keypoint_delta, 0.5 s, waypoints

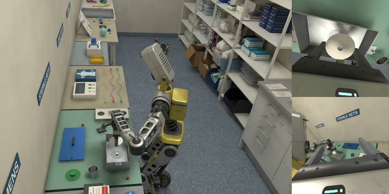R 70 822 1872, -71 9 -70, -69 16 71, 110. L -105 1221 1348, 0 100 0, -12 0 99, 89. Base. Camera 1348, 4 54 84, 100 -8 0

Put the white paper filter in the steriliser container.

R500500500 L509516484500500494500500504 B500500500
